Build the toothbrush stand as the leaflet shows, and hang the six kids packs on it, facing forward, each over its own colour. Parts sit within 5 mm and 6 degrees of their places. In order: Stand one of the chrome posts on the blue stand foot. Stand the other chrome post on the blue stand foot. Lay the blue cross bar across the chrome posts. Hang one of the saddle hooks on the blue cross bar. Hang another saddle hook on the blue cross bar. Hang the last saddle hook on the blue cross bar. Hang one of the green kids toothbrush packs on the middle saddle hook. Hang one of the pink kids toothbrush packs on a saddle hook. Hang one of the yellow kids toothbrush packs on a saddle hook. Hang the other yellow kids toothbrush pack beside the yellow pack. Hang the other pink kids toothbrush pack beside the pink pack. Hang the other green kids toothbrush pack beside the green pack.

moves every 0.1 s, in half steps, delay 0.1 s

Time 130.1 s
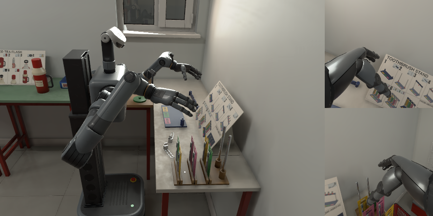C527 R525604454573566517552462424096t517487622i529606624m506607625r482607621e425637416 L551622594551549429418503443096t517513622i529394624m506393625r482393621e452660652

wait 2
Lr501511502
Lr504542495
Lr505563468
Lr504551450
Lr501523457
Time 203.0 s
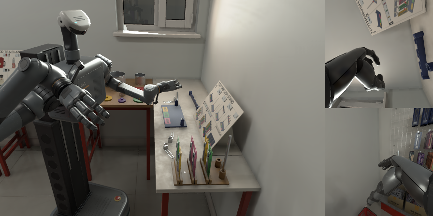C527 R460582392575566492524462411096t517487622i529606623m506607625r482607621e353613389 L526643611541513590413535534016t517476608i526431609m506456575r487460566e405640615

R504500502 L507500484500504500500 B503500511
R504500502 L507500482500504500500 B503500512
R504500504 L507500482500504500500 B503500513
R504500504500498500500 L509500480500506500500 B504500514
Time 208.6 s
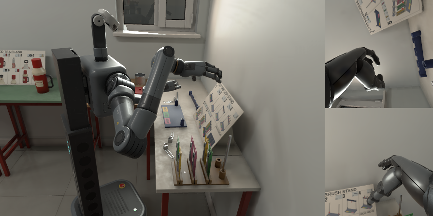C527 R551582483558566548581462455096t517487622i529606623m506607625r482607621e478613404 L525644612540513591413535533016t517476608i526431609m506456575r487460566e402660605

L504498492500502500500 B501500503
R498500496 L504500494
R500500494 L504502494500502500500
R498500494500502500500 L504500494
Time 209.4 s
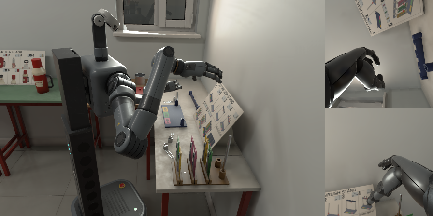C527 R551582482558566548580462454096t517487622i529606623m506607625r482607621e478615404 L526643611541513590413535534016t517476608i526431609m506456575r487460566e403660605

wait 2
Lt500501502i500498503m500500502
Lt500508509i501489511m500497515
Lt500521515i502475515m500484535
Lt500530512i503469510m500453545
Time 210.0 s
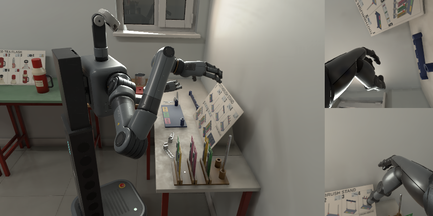C527 R551582482558566548580462454096t517487622i529606623m506607625r482607621e478615404 L526643610541513590413535534026t517481614i526423618m506456585r487460566e403660605

Lt500527505i502480503m500442532
Lm500459512
Lt500507498i500497499m500478500
hold
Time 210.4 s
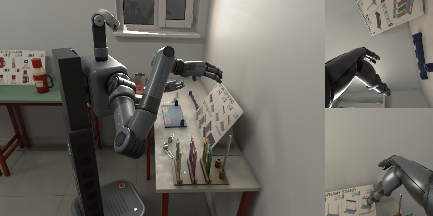C527 R551582482558566548580462454096t517487622i529606623m506607625r482607621e478615404 L526643610541513590413535534095t517511622i528400625m506400625r487460566e403660605

hold
hold
Lt500488502i500505501m500505500
L500498500t500483502i499511501m500511500
Lt500483501i499511500m500512500
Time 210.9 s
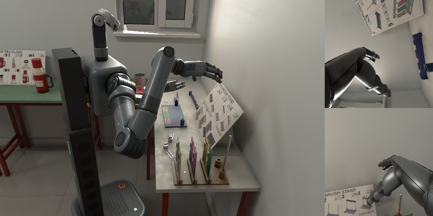C527 R551582482558566548580462454096t517487622i529606623m506607625r482607621e478615404 L526643610541513590413535534096t517510622i529396624m506395624r487460566e403660605

Lt500487500i499511500m500512500
Lt500487500i499511500m500512500
Lt500485500i499512500m500512500
Lt500491500i499511500m500512500
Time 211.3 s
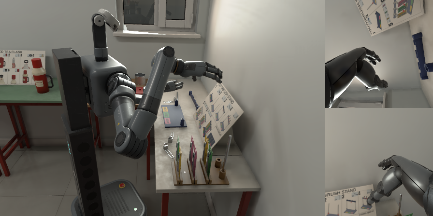C527 R551582482558566548580462454096t517487622i529606623m506607625r482607621e478615404 L526643610541513590413535534063t517490623i527412625m506411624r487460566e403660605

Li499512500m500512500
Lt500498500i500505500m500511500
Li499505500m500505500
Lt500498500i500503500m500503500
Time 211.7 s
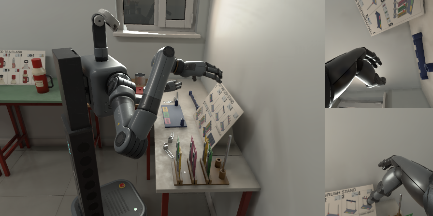C527 R551582482558566548580462454096t517487622i529606623m506607625r482607621e478615404 L526643610541513590413535534039t517481623i526425625m506426625r487460566e403660605

Lt500501500i500501500m500501500
L500500504t500497500i500502500m500503500
L503504528496500502500t500501500i500501500m500500501
L508508556492500506500t500496499i500503499m500502499
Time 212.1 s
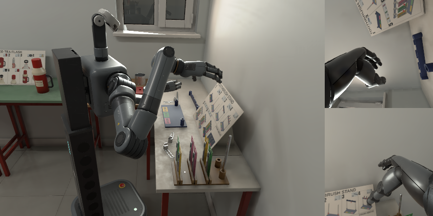C527 R551582482558566548580462454096t517487622i529606623m506607625r482607621e478615404 L526643611541513590413535534035t517480623i526428625m506429624r487460566e403660605

L511514582486502511500t500498500i500501500m500499500
L514520597479502515500
L512522593473502517500i500499500e502470544
L509522576469502519500e506464546
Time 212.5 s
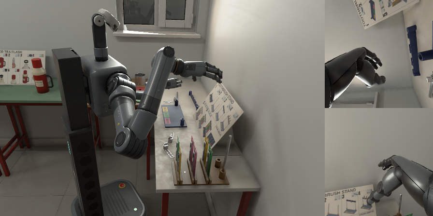C527 R551582482558566548580462454096t517487622i529606623m506607625r482607621e478615404 L529647627541526588411532532032t517477623i526429625m506429625r487460566e402657610

L508522558467502521500
L508522548467500521500
L506522544467500519500
L506520542465500519500
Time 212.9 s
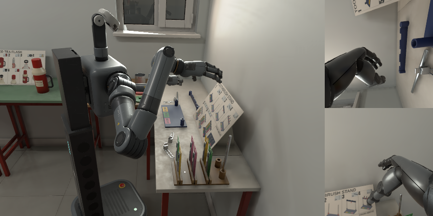C527 R551582482558566548580462454096t517487622i529606623m506607625r482607621e478615404 L531653640536551578407525527032t517477623i526429624m506429625r487460566e404649620

L504520542465498519500
L505518538465498517500
L507518538465496517500
L507516538465496517500
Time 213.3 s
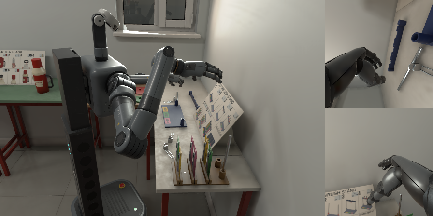C527 R551582482558566548580462454096t517487622i529606623m506607625r482607621e478615404 L532658649528573562404518521032t517477623i526429624m506429625r487460566e408641627

L507516536465496515500
L507516534463496515500
L505514534463494515500
L505514536463494513500
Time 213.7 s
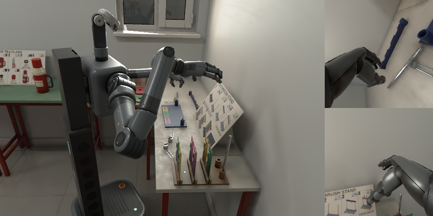C527 R551582482558566548580462454096t517487622i529606623m506607625r482607621e478615404 L533663656516590541402511514032t517477623i526429624m506429625r487460566e414634631

L507518534465494513500
L507518532466494511500
L505526532466492511500
L505534530468492509500
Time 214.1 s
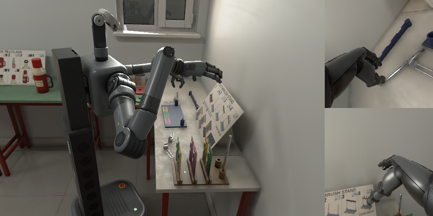C527 R551582482558566548580462454096t517487622i529606623m506607625r482607621e478615404 L534667663505598517400504508032t517477623i526429624m506429625r487460566e423629632

L503538520480496505500
L502540508492498504500
L500526502498498502500
L498508502
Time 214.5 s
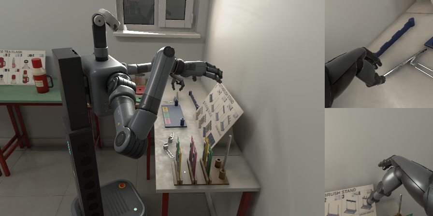C527 R551582482558566548580462454096t517487622i529606623m506607625r482607621e478615404 L535675667500600500400500504032t517477623i526429624m506429625r487460566e431628630

hold
hold
L502512498t500498500i500501500m500503500
L504524498500502500500i500500501m500501500
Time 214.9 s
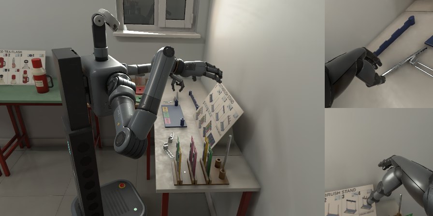C527 R551582482558566548580462454096t517487622i529606623m506607625r482607621e478615404 L535676667500600500400500504032t517477623i526429624m506429625r487460566e432628630

L504530498t500494499i500502500m500503499r500500499
L506528498500502498500t500501500i500501500m500501500r500500501
L504526498t500497499i500502499m500503499r500499500
L502522496t500501500i500502500m500501500r500500501
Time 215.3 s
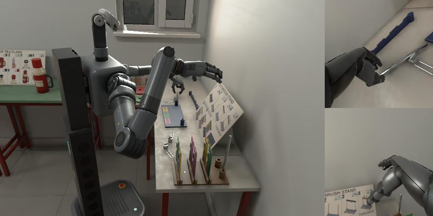C527 R551582482558566548580462454096t517487622i529606623m506607625r482607621e478615404 L536682667500600500400500505026t517474623i526430625m506431624r487460566e434629629

L502514498t500498500r500500499
Lt501494499i500503499m500502499r500500498
Lt501489498i500505499m500505499r500500497
Lt500503501i500499501m500499501r500500501
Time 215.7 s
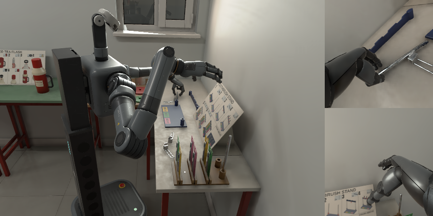C527 R551582482558566548580462454096t517487622i529606623m506607625r482607621e478615404 L537685667500600500400500505023t517472623i525433624m506433624r487460566e435630628

Li500498501
hold
L500502500i500499500
L500508500
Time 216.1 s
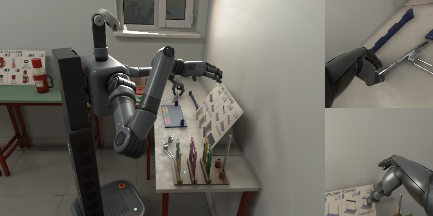C527 R551582482558566548580462454096t517487622i529606623m506607625r482607621e478615404 L537685667500600500400500505025t517474624i525432625m506432625r487460566e434630628

L500510500
L500512500
L500512500
L498500500
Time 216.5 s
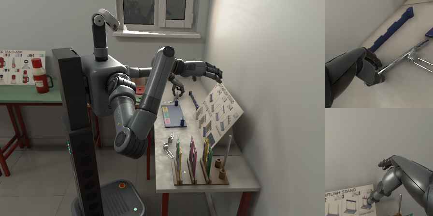C527 R551582482558566548580462454096t517487622i529606623m506607625r482607621e478615404 L537687667501600500400501505026t517475624i525432625m506432625r487460567e435630627

hold
hold
hold
L500500500
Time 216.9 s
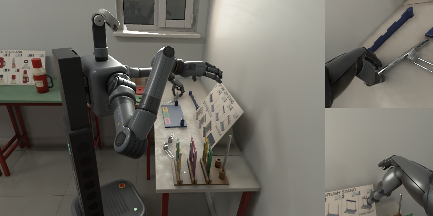C527 R551582482558566548580462454096t517487622i529606623m506607625r482607621e478615404 L536687667500600500400500505026t517475624i525432625m506432625r487460567e435631627

hold
Lt500497500i500502500m500503500
Lt500494500i500505500m500506500
hold
Lt500495500i499505500m500506500
Lt500495500i499505500m500506500
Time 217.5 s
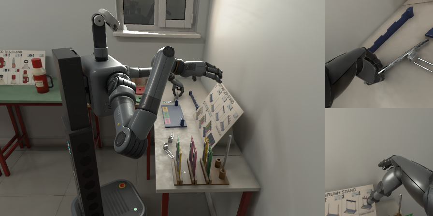C527 R551582482558566548580462454096t517487622i529606623m506607625r482607621e478615404 L537687667500600500400500505017t517470624i525436625m506437625r487460567e435631627

Lt500495500i499505500m500506500
Lt500495500i499506500m500506500
Lt500500499i499506500m500501500
Lt500498500i500503500m500503499
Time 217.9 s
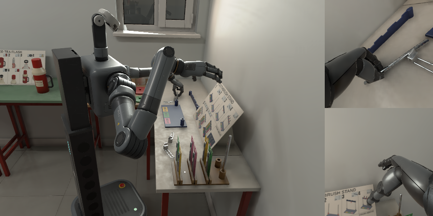C527 R551582482558566548580462454096t517487622i529606623m506607625r482607621e478615404 L537687667501600500400501505008t517466624i525441625m506442626r487460567e435630627

Lt500493498i500502499m500504498
Lt501488497i500503498m500506497r500500497
Lt501486496i500505498m500506497
L500500500r500500497
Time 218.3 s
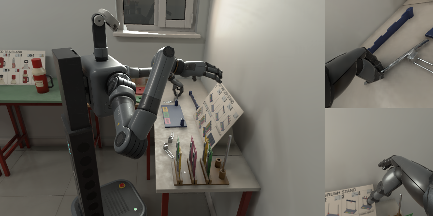C527 R551582482558566548580462454096t517487622i529606623m506607625r482607621e478615404 L537687667500600500400500505007t517466624i524443625m506443625r487460566e435631627

Lr500500497
Lr500500497
Lr500500497
hold
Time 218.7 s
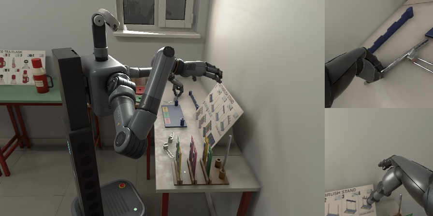C527 R551582482558566548580462454096t517487622i529606623m506607625r482607621e478615404 L536687667500600500400500505006t516465624i524443625m506443625r487460562e435631627

Lt502488496r500499497
hold
hold
Lr500499498
hold
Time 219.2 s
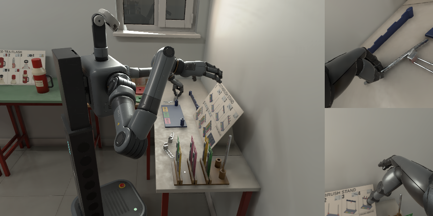C527 R551582482558566548580462454096t517487622i529606623m506607625r482607621e478615404 L536687667500600500400500505006t517465624i524443625m506443625r487458557e435631627

hold
L500488500t502486496i499506498m500507497r500499500
L500476500t502485495i499507497m500508496
L500470500
L500470500t501489496i500505498m500506497
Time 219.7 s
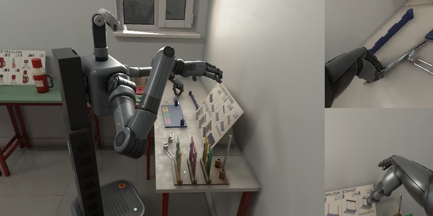C527 R551582482558566548580462454096t517487622i529606623m506607625r482607621e478615404 L537684667500600500400500505000t517460622i524445624m506446624r486457557e434630628

L500470500m500503499
L500472500t499505502i500499501m500498502r500503510
L500482502t499502502i500502501m500499502
Li500503501
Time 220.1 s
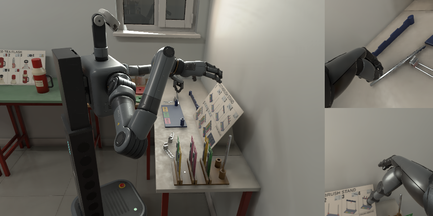C527 R551582482558566548580462454096t517487622i529606623m506607625r482607621e478615404 L537678667500600500400500505000t517457622i524445624m506449623r487458559e433629629

Li500502500m500499501
Lt501497499i500503499m500502499
Lt500499500i500498500m500503498
Lt500514502i502482503m500510489
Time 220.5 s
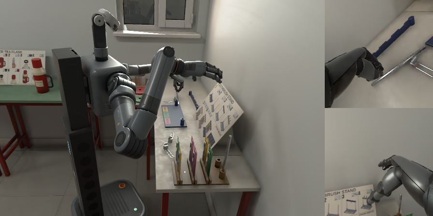C527 R551582482558566548580462454096t517487622i529606623m506607625r482607621e478615404 L537677667500600500400500505000t517459623i524447625m506449624r487460566e433628629

Lt499527504i503464503m500513472
Lt499538501i504460500m500507459
Lt501539496i503472497m500499467
Li502481495
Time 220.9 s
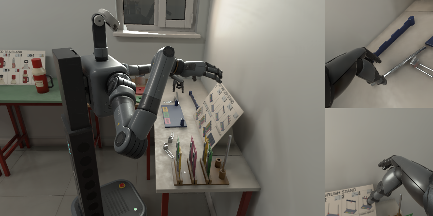C527 R551582482558566548580462454096t517487622i529606623m506607625r482607621e478615404 L537677667500600500400500505040t516491627i528408627m506461587r487460566e433628629

Lt501516496
Lm500498497
Lm500498497
hold
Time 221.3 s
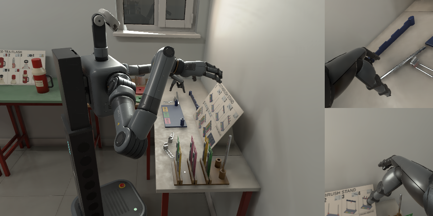C527 R551582482558566548580462454096t517487622i529606623m506607625r482607621e478615404 L537677667500600500400500505068t517512622i529399625m506457576r487460566e433628629

L500502498500496500500t500488502i500503500
L498506494500490498500t500483500i499509500
L498510490500482496500t500484496i499509500
L499514486500476496500t500487489i499506498
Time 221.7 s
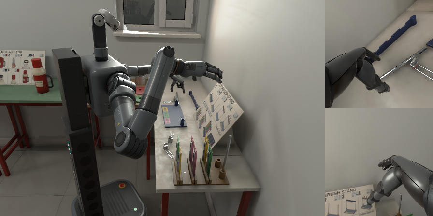C527 R551582482558566548580462454096t517487622i529606623m506607625r482607621e478615404 L536678666501600500400501500051t517499623i528407626m506456575r487460566e432629629

L499516484500474496500t500488486i500507492
L499516484500474496500t500489489i499510487
L499514484500476496500t500489494i499511485
L498512488500480496500t500490498i499510491
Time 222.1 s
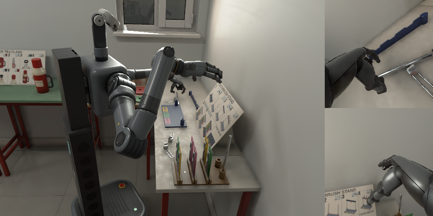C527 R551582482558566548580462454096t517487622i529606623m506607625r482607621e478615404 L536681663504600500402504480029t517483608i527419615m506456575r487460566e427635628

L498508492500486498500t500495499i499510496
L500504494500492498500t500498500
L500504496500494498500i500505499
Li500503500
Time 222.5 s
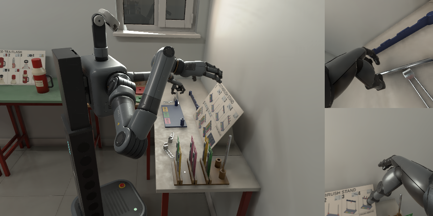C527 R551582482558566548580462454096t517487622i529606623m506607625r482607621e478615404 L536683661506600501404506471017t517476607i526430609m506456575r487460566e425638626

Lt500499500
Lt500501500i500501500
Lt500498499i500504499m500500499r500500499
Lt500500499i500501500m500501500r500499500
Lt500496499i500503499m500500499r500500499
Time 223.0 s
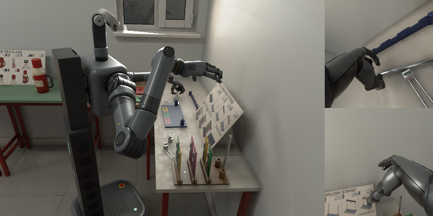C527 R551582482558566548580462454096t517487622i529606623m506607625r482607621e478615404 L536683661507600501405507470014t517475607i526434608m506456574r487460566e424639626

Lt500499501i500498501m500500501r500500501
Lt500500501
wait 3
L500512500
L500522500
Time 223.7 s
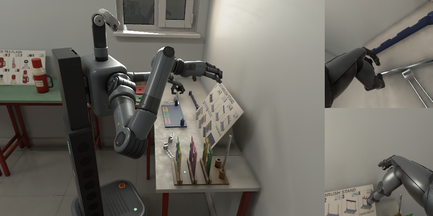C527 R551582482558566548580462454096t517487622i529606623m506607625r482607621e478615404 L536683661507600501405507470014t517474608i526433609m506456575r487460567e424638626

L498526500502502502500
L498524500
L500514500
hold
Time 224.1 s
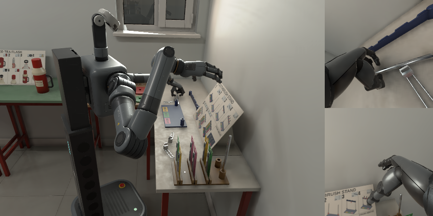C527 R551582482558566548580462454096t517487622i529606623m506607625r482607621e478615404 L536688661506600501404506471014t517474608i526433609m506456575r487460567e425640625

hold
L500500498
L500504498
L500508500
L500510500
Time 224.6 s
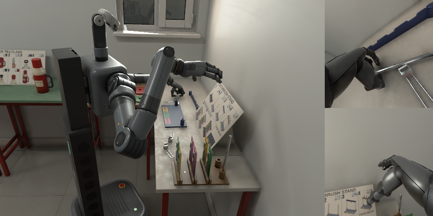C527 R551582482558566548580462454096t517487622i529606623m506607625r482607621e478615404 L536689661506600501404506471014t517474608i526433609m506456575r487460567e425640625

L500510500
L500510500
L500510500
L500500500
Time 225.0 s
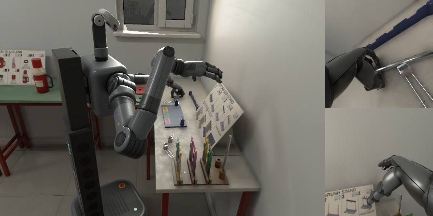C527 R551582482558566548580462454096t517487622i529606623m506607625r482607621e478615404 L536691661506600501404506471014t517474607i526433609m506456575r487460567e425640624

hold
hold
hold
hold
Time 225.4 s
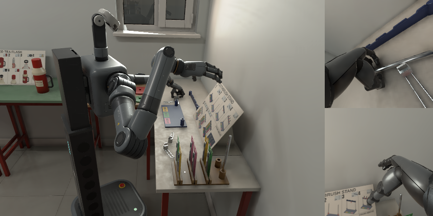C527 R551582482558566548580462454096t517487622i529606623m506607625r482607621e478615404 L536691661506600501404506471014t518475607i526433609m506456575r487460567e426640624

hold
Lt500499500i500501500
Lt500495500i500505500
hold
Li500505500
Li500505500
Lt500499500i500505500
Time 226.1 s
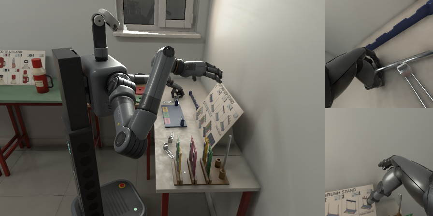C527 R551582482558566548580462454096t517487622i529606623m506607625r482607621e478615404 L536691661506600501404506471007t518470607i525438609m506456575r487460567e426640624

Lt500498500i500506500
Lt500498500i500506499
Lt500497500i500506499
Lt500500499i500501499
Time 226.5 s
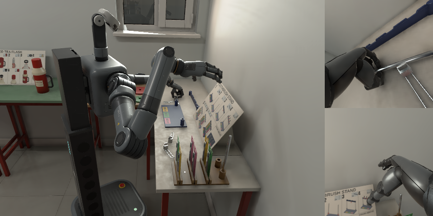C527 R551582482558566548580462454096t517487622i529606623m506607625r482607621e478615404 L536691661506600501404506471002t518469608i525444609m506456575r487460567e425640624

Lt500497498i500502498m500500498r500500498
L500502500t501496498i500503497m500500497r500500497
L500502500m500500497r500500497
Lt501495499i500505498m500500497r500500497
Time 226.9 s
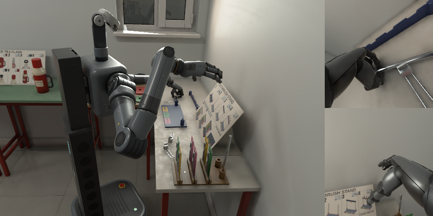C527 R551582482558566548580462454096t517487622i529606623m506607625r482607621e478615404 L536691661506600501404506471001t517468607i525445609m506456573r487460565e426640624

Lm500500497r500500497
L500502500m500500497r500500497
Lm500500497r500500497
hold
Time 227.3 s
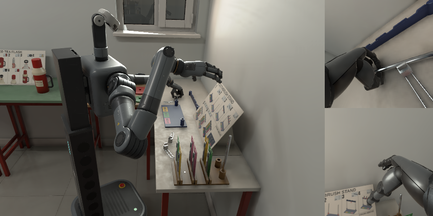C527 R551582482558566548580462454096t517487622i529606623m506607625r482607621e478615404 L536691661506600501404506471000t517468607i525445609m506456570r487460561e426640624

Lm500500497r500499497
hold
Lm500500497
Lr500499499
hold
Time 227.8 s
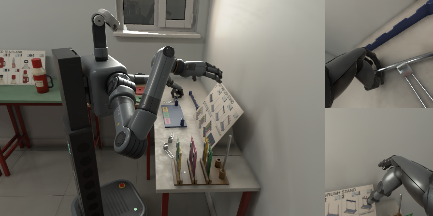C527 R551582482558566548580462454096t517487622i529606623m506607625r482607621e478615404 L536691661506600501404506471000t517468607i525445609m506456565r487459558e426640624

Lm500499499r500499499
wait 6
L500490500t501495498
L500480500t501494498i500505498
L500474500t501493497i500506497
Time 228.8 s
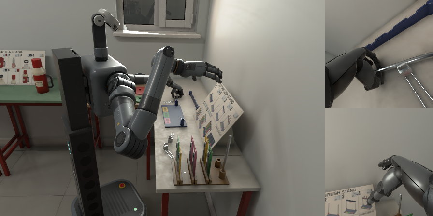C527 R551582482558566548580462454096t517487622i529606623m506607625r482607621e478615404 L536690661506600501404506471001t517468607i525445609m506455564r486458557e425640624

L500472500
L500472500i499507497
L500474500
L500474500
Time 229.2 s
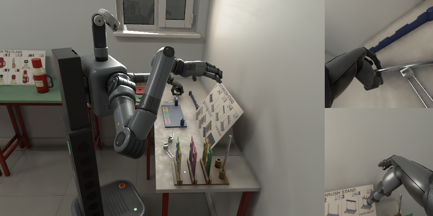C527 R551582482558566548580462454096t517487622i529606623m506607625r482607621e478615404 L536685661506600501404506471000t517467607i525446609m506455564r486458557e425639625

L500474500
L502472500
L500476500
L500484500
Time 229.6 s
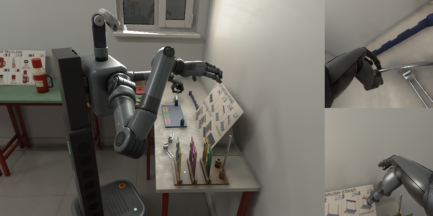C527 R551582482558566548580462454096t517487622i529606623m506607625r482607621e478615404 L536679661506600501404506471000t516467607i525446610m506455564r486458557e424638627

hold
hold
hold
L500474500
